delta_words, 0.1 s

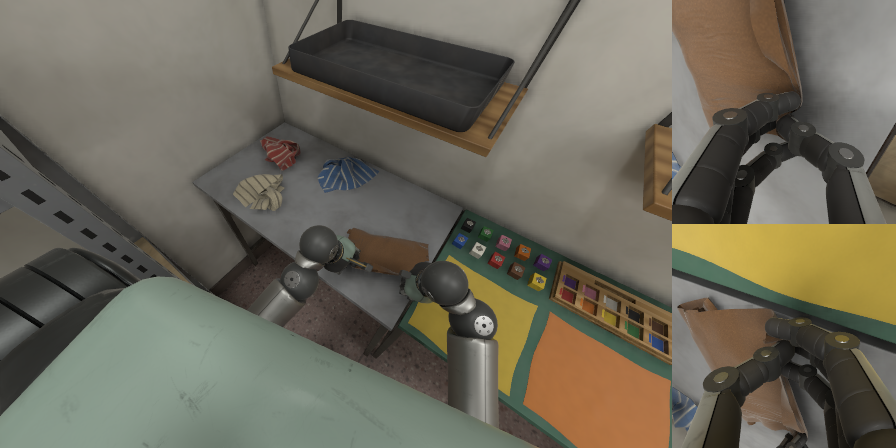R 209 628 256, 7 92 38, -36 38 -85, 0, tips 0 0 141, 23 -5 141, 0 14 149, -23 1 144. L 32 628 323, 28 90 33, -48 43 -77, 0, tips 0 2 143, 23 4 145, 0 -12 149, -23 11 141. Base. Head 23 54. Camera 657, 0 81 58, 100 0 0

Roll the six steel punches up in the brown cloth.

R right 1 away 1 tipaway 0t500513492i500500500m500480492r500494497 L left 1 away 1 tipaway 0t500481489i500508496m500520492r500500500 B500500500 E499500
